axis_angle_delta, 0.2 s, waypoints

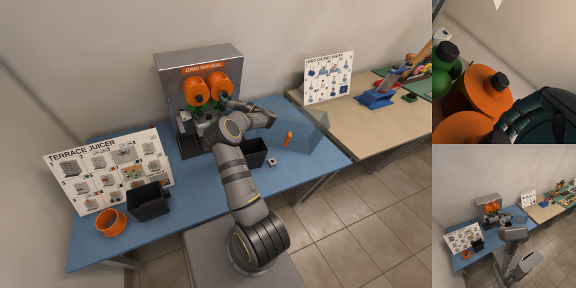R 612 -139 334, 100 6 2, -6 95 32, 25, tips 13 19 104, 18 57 105, 3 57 105. Base. Camera 12 131 786, 60 -23 -77, -36 -93 0

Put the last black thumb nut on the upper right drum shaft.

position: 0.4 0.0 0.0; rotation: -0.40 -0.91 -0.14 0.7; gripper: 1.0; thumb: 0.0 0.5 -0.1; index: 0.0 -0.3 -0.1; middle: 0.0 -0.2 -0.1
base: -0.1 0.0 0.0
